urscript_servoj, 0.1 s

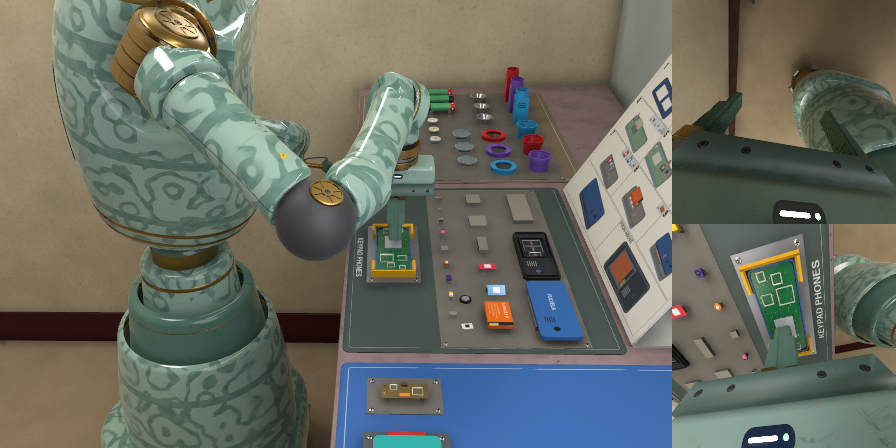R joints 67 44 -72 125 110 -122 29, 390 -171 838, -1 -1 -100, -100 2 1, 0. L joints -31 12 4 113 38 -86 26, 170 309 570, -1 -1 -100, 1 -100 1, 110. Torso joints 265. Base. Camera 366 -1147 1433, -6 86 -51, 100 5 -4
servoj([1.1746, 0.7748, -1.2570, 2.1853, 1.9167, -2.1327, 0.4987]) # right
rq_move(255) # right
servoj([-0.5386, 0.2095, 0.0709, 1.9699, 0.6545, -1.4923, 0.4615]) # left
rq_move(0) # left
set_torso([0.265])
set_base([0.000, 0.000, 0.0000])

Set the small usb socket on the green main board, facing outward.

servoj([1.2498, 0.7103, -1.2720, 2.1205, 1.9841, -2.1589, 0.5235]) # right
rq_move(211) # right
servoj([-0.5360, 0.2098, 0.0707, 1.9660, 0.6556, -1.4931, 0.4613]) # left
